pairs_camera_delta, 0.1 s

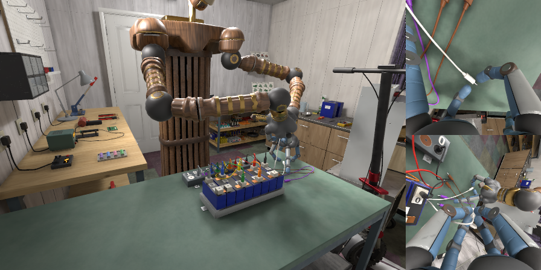R 363 11 907, 36 47 80, 87 -48 -11, 7, tips 0 -15 178, 13 1 181, 0 11 178, -13 -1 178. L 468 154 1145, -1 94 33, -97 -8 22, 24, tips 0 22 163, 146 0 157, 0 -21 163, -146 0 157. Base. Camera 529, 1 -94 -33

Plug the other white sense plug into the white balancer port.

R: position x=+0 y=+0 z=+0 grip=-7 thumb thumb_x=-2 thumb_y=+17 thumb_z=-10 index index_x=-17 index_y=-6 index_z=-10 middle middle_x=-2 middle_y=-17 middle_z=-10 ring ring_x=+21 ring_y=+0 ring_z=-13 | L: position x=+1 y=+8 z=+3 rotation rx=-0.1 ry=+0.0 rz=-0.1 grip=+1 thumb thumb_x=+0 thumb_y=+0 thumb_z=+0 index index_x=+0 index_y=+0 index_z=+0 middle middle_x=+0 middle_y=+1 middle_z=-1 ring ring_x=+1 ring_y=+0 ring_z=+1 | base forward=+0 left=+0 turn_left=+0.0
